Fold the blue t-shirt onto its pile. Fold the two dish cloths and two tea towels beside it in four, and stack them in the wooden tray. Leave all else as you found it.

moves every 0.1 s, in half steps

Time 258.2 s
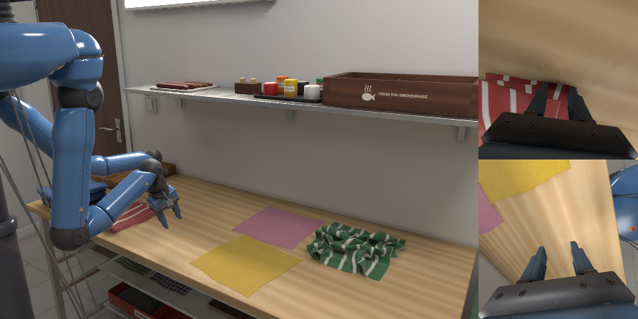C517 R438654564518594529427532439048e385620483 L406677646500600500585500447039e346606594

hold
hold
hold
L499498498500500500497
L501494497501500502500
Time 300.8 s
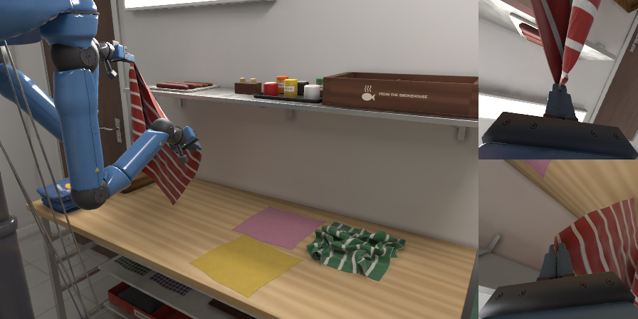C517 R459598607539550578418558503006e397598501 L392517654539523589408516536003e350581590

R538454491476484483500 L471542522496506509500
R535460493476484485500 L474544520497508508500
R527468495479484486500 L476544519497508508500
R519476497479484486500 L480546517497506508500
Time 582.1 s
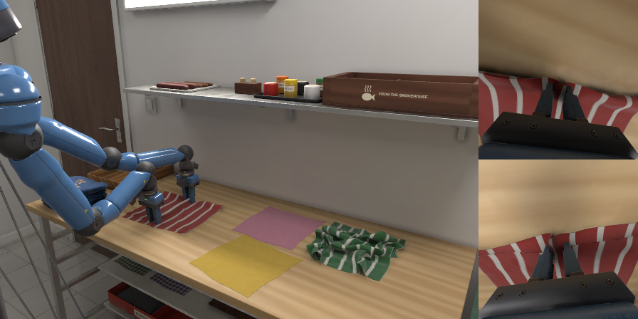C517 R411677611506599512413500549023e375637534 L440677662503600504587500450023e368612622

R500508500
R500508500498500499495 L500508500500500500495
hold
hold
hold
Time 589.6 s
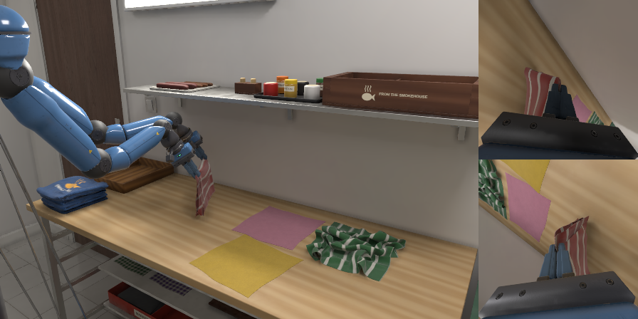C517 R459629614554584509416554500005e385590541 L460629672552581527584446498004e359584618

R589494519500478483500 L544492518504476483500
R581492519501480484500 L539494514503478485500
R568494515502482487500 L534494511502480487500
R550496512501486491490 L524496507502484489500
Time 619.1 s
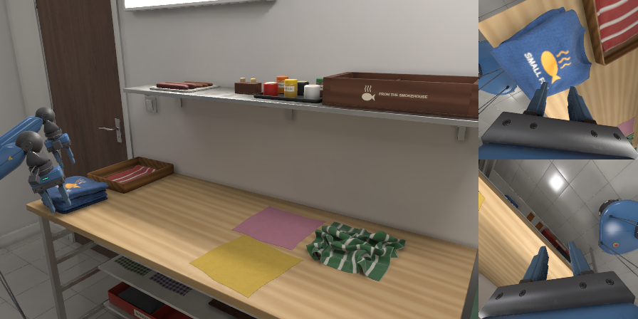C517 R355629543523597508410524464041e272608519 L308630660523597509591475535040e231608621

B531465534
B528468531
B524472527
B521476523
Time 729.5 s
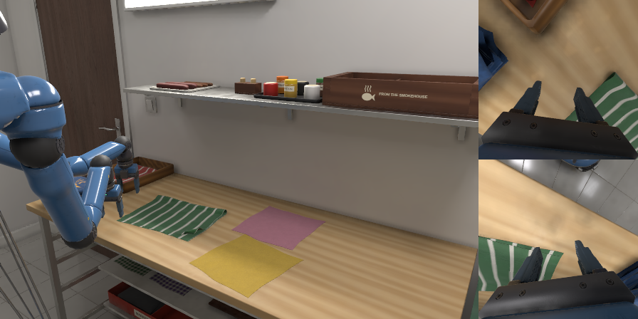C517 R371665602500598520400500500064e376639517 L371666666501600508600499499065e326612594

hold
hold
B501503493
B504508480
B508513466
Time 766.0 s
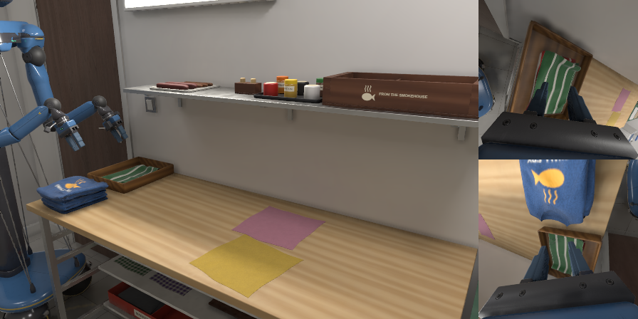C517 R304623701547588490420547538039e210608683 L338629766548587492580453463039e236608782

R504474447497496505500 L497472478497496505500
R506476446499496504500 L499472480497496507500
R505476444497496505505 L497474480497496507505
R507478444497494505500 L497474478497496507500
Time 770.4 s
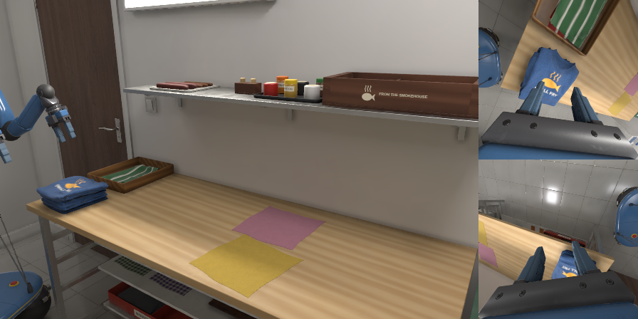C517 R275608596533594492409534522053e194602613 L298609688534594491591465477053e218603714

B495484500
B497491500
B500495501
B503490506
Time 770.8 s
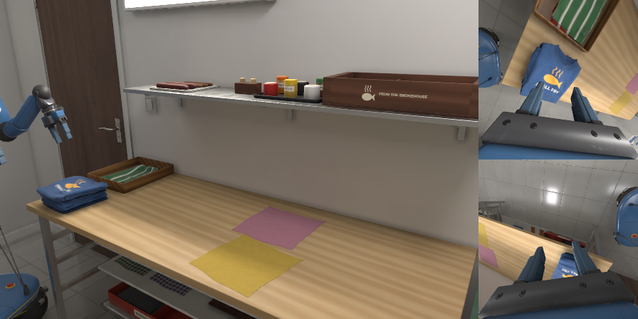C517 R273608593533594492409534522053e192602608 L296609685534594491591465477053e216603709

B508478512
B512465518
B515455523
B518447526
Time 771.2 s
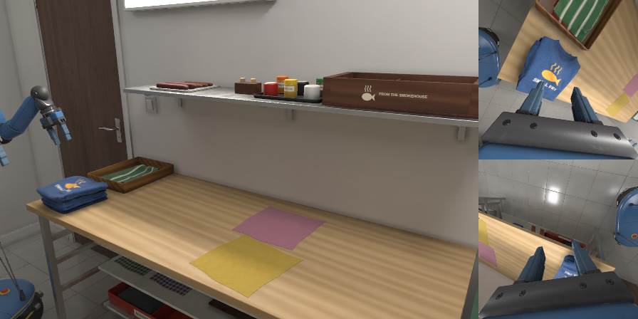C517 R279608586534594493408534517053e197602596 L297609680534594492592465482053e215603698

B520443528
B520442530
B520445530
B518450527
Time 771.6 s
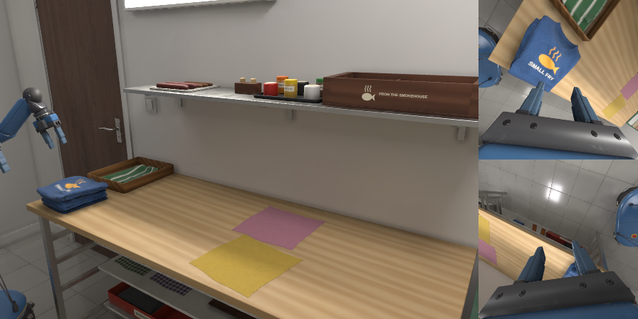C517 R289608569534594497406534509053e206602573 L298609664535594496593465490053e216603677

B516457523
B512465518
B508476513
B504488506
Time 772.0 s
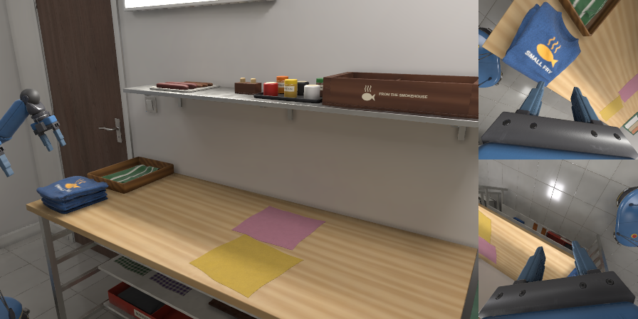C517 R298609559534594499406534503053e214602560 L301609654535594499594465496053e217603663

B502496503
B503496504
B507492509
B512486513
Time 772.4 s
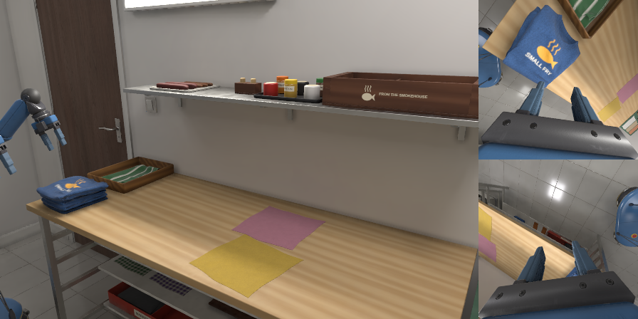C517 R299608562535594499406535502053e217602558 L301609657535594498594465498053e218603662

B516480517
B520476521
B524473524
B526470528
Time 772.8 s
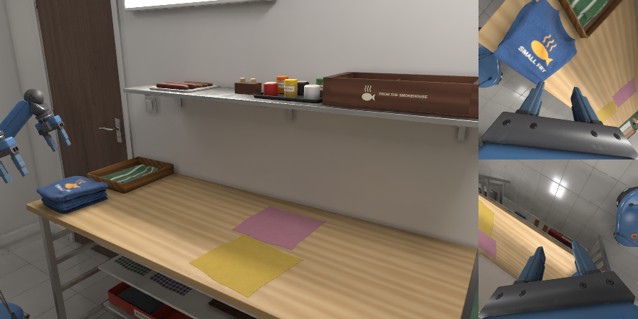C517 R311608558534594502406534496053e228602551 L307609654535594501594465503053e223603655

B528468531
B531466534
B533464535
B534462537
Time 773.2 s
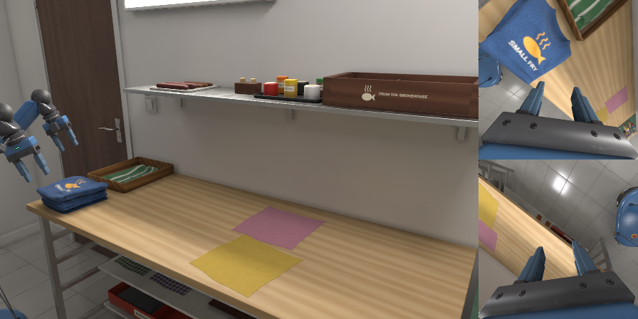C517 R331608559534594505407534485053e248602543 L316609654535594505593465514053e232603645

B535460538
B536459539
L500500500 B537459539
B537460539
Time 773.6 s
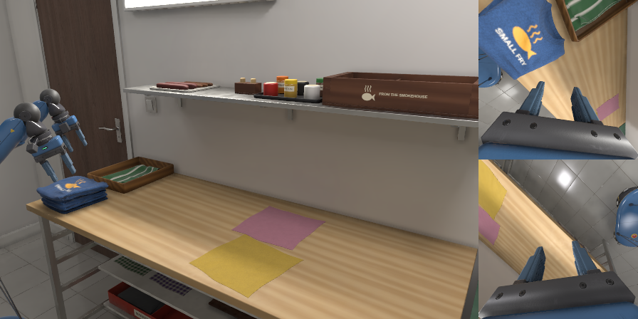C517 R353608561533594510410534474053e272602535 L327609653534594509590465525053e243603635

B536461539
B534463537
B532464535
B530466533
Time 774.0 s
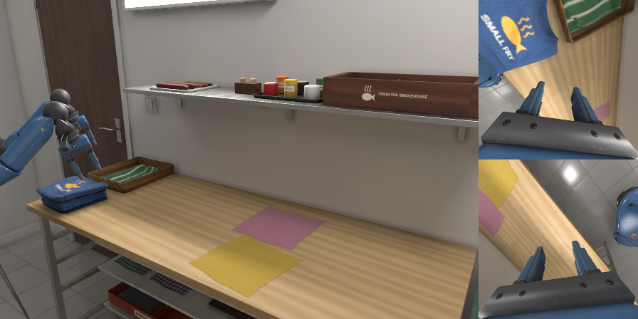C517 R373609566532594513413534464053e295602531 L336609654532594513587465536053e256603627

B528468530
B525471527
B522475524
B518479521
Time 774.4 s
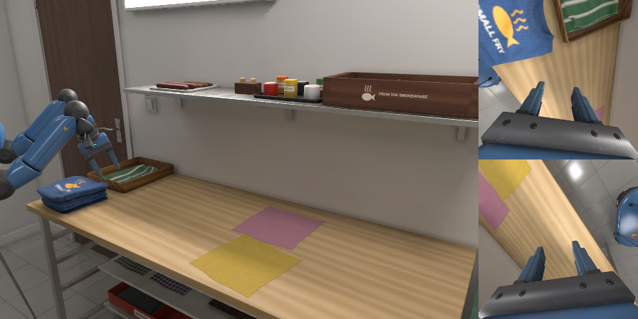C517 R387609571530594516417534457053e313602529 L343609655531594516584465543053e265603621

B515483517
B511487512
B507491508
hold
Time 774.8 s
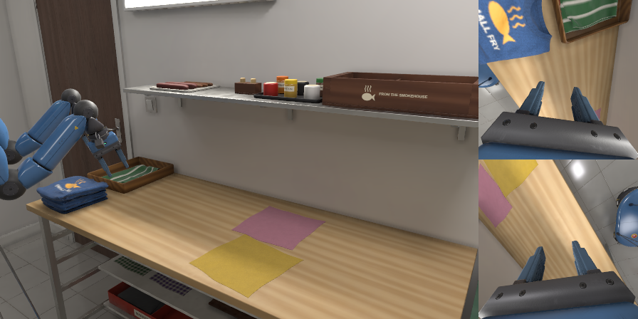C517 R392609574530594517418534454053e321602529 L346609657530594517582465545053e270603619

B502497502
B503492504
B506483509
B509475513
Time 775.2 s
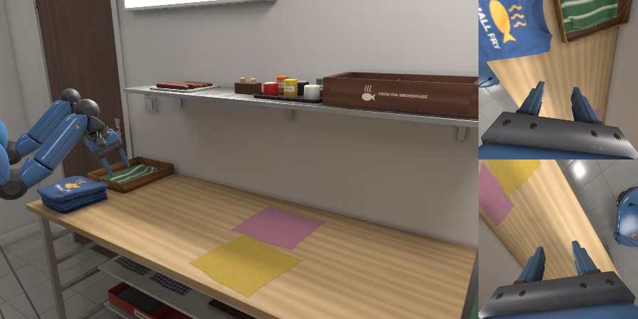C517 R394608574530594517419535452053e325602528 L346609656531594517581465547053e272603617

B512468517
B514461520
B516455523
B518450526
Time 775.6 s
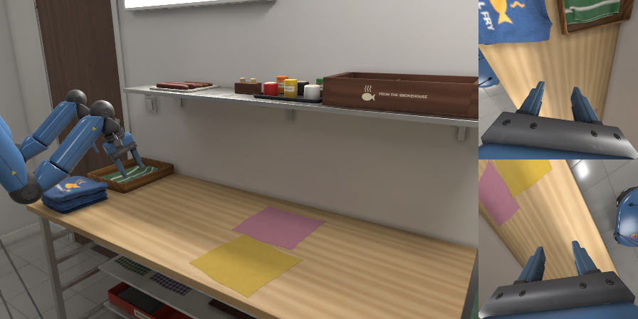C517 R408608570528594519422534447053e339602521 L355609649529594519578465552053e281603607

B520446529
B521443530
B523440532
B524437533
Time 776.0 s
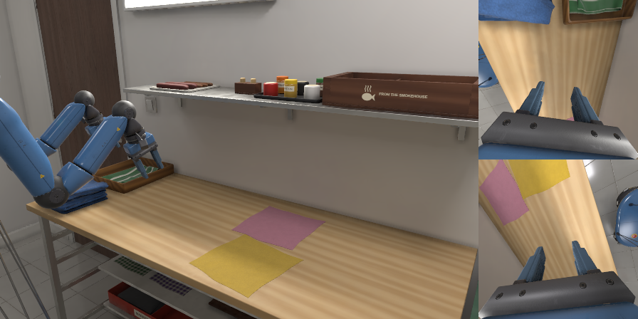C517 R427608567527594522428534440053e363602512 L366609641527594522572465559053e297603592

B524436534
B524436534
B524437534
B523438533
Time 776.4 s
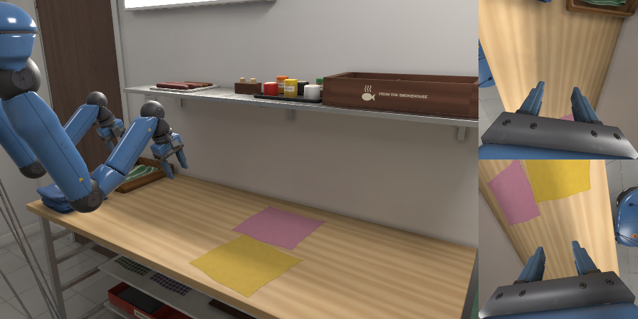C517 R446608566524594524434534433053e390602505 L378609634525594524567465566053e316603578

B522441531
B521445529
B519449527
B516454525
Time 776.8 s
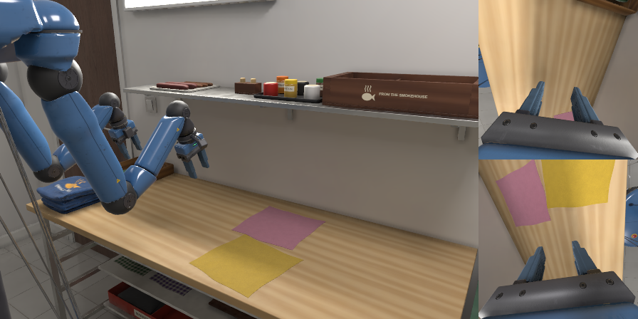C517 R466609568521594527441534427053e414602501 L392609628522594527560465572053e334603567

B514460522
B512466518
B510473514
B507480510
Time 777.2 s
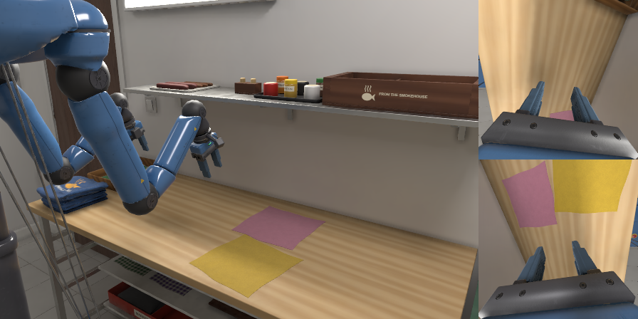C517 R476608569520594528445534424053e430602500 L399609625521594528556465575053e345603561

B504488506
B502495503
B501494501
B503486500
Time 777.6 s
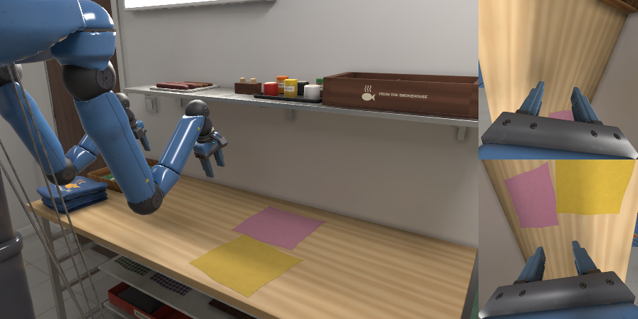C517 R478608570520594528446534423053e433602500 L401609625521594528555465576053e349603559

B505475500
B508465500
B510456499
B511449499
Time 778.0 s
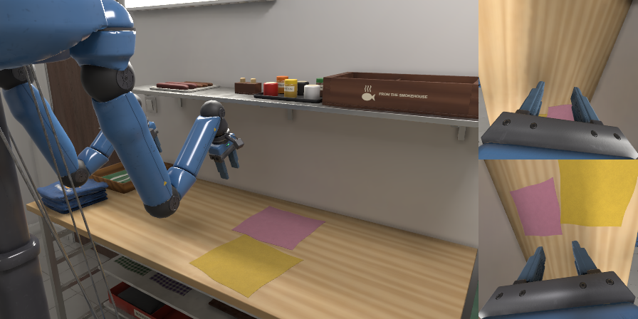C517 R491608564520594528446534423053e447602494 L413609619521594528555465576053e362603554

B512444500
B513440501
B514437500
B514437500
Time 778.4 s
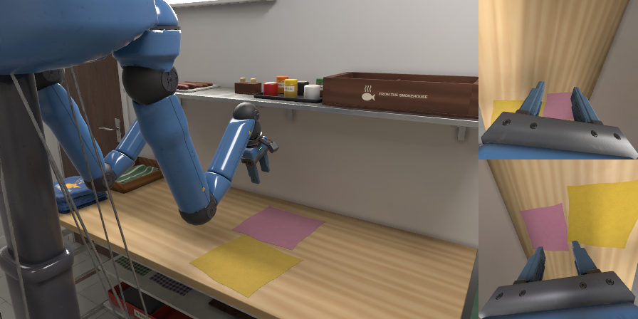C517 R520608551520594528446534424053e472602483 L442609607521594528555465576053e387603543

B514437500
B513439500
B513442500
B512447500
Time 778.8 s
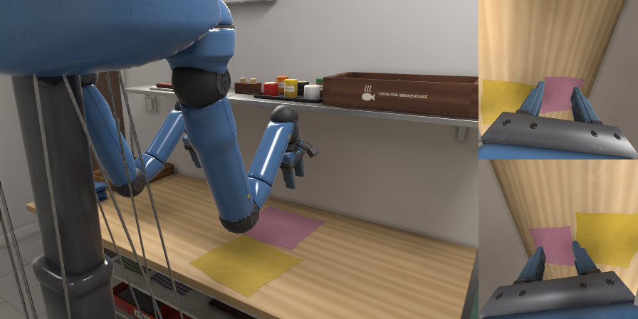C517 R543609542520594528445534424053e498602472 L466609597520594528555465576053e413603532

B510454500
B508462500
B506471500
B504480500
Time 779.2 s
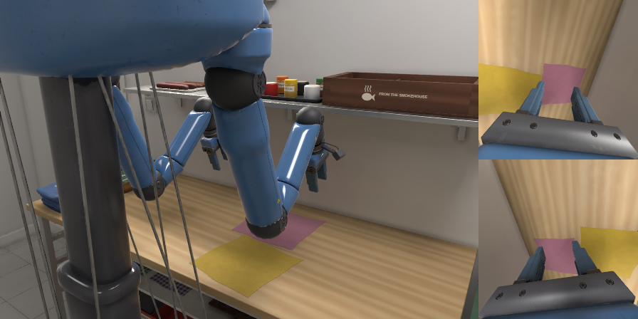C517 R561609534520594528445534424053e515602465 L484609589520594528555465576053e430603524

B502491500
hold
hold
hold
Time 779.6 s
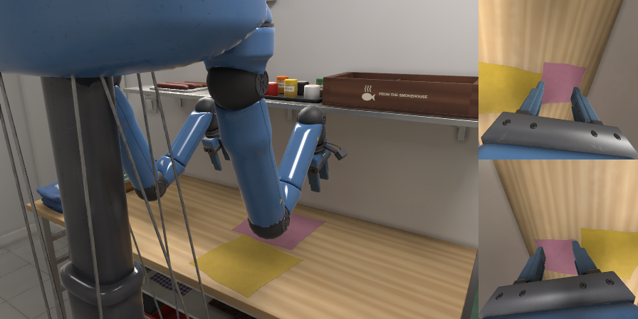C517 R562608534520594528445534424053e517602464 L484609589521594528555465576053e432603524

hold
hold
B500500500
R502502499 L502502499
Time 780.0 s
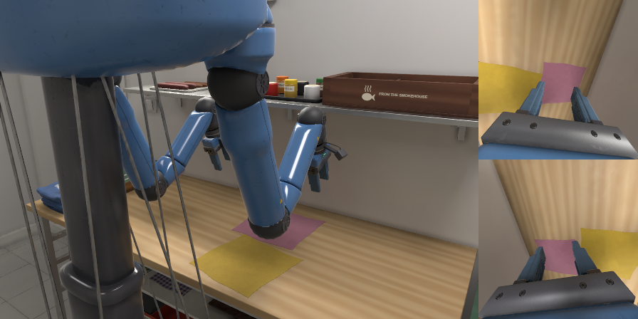C517 R562609534520594528445534424053e517602464 L484609589521594528555465576053e432603524

R498510501e500510500 L498510501e500510500
R496520500e500524500 L496522500e500522500
R497530499e501534502 L498532501e501534502
R500540500e500540500 L500538500e500540500
